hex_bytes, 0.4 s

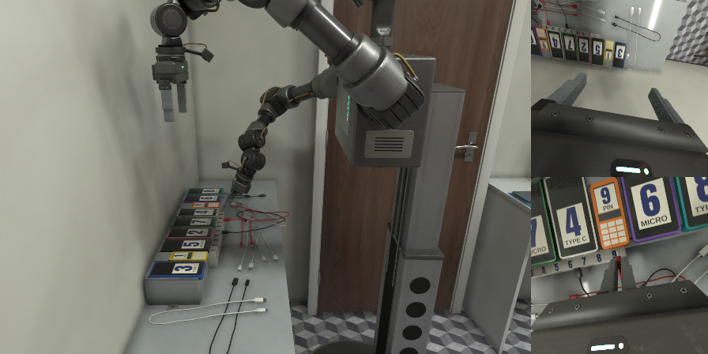R -152 606 1355, -50 87 -1, -1 0 100, 8. L -221 163 918, 0 100 0, -6 0 -100, 110. Base. Camera 1502, 0 34 94, 100 0 0

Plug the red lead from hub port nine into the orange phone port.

8557FD837800800800FFF800800800800800800000800800800
